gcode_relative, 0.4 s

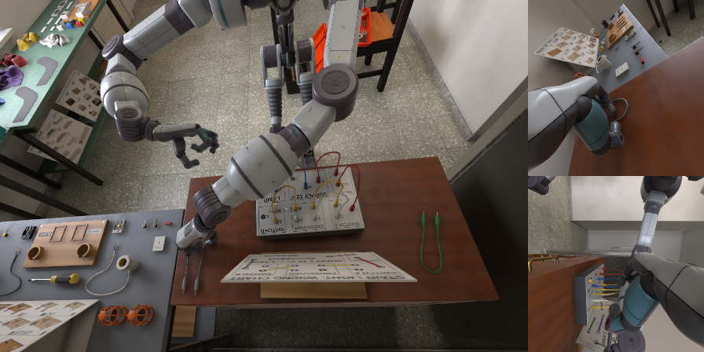R 592 -302 180, 69 51 -51, -49 85 19, 27, tips 24 25 133, 25 91 135, 8 54 93. L 828 -356 2, 20 5 -98, -24 97 0, 8, tips 24 -38 133, 26 -78 135, 9 -54 93. Base. Camera 1030 -27 799, -49 -12 -86, 3 99 -16

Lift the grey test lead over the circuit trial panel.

T1 G91 G1 X0.0 Y0.0 Z0.0 A0.0 B0.0 C0.0 S27.3
T2 G91 G1 X0.0 Y0.0 Z0.0 A0.0 B0.0 C0.0 S0.0
T2 M100 (thumb) -0.4 -5.7 -0.5
T2 M100 (index) 1.5 7.8 -0.2
